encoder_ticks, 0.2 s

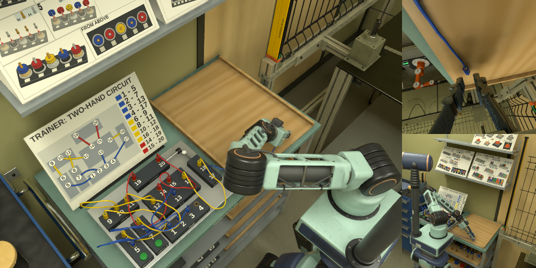R joints -60 72 -57 132 42 14 67, 376 -167 53, 6 -73 -68, 100 8 0, 23. Torso joints 387. Base. Camera -25 697 1208, 42 -44 -80, -71 -71 1
1365,2872,1398,3547,2525,2210,2812,23,387,0,0,2048

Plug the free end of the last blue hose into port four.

1374,2883,1425,3544,2536,2187,2815,23,387,0,0,2048
